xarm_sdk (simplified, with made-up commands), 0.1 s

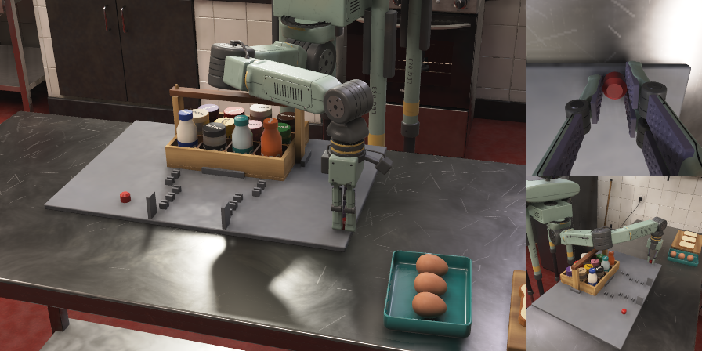R 693 350 913, 0 0 -100, 97 25 0, 20. Base. Camera 1924 971 1738, -74 -49 -47, -54 84 -3
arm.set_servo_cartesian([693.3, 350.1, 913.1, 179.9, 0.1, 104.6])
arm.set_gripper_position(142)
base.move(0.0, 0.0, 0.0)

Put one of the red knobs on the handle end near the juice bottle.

arm.set_servo_cartesian([693.3, 350.1, 922.1, 179.9, 0.1, 104.6])
arm.set_gripper_position(69)
base.move(-0.1, 0.0, 0.0)
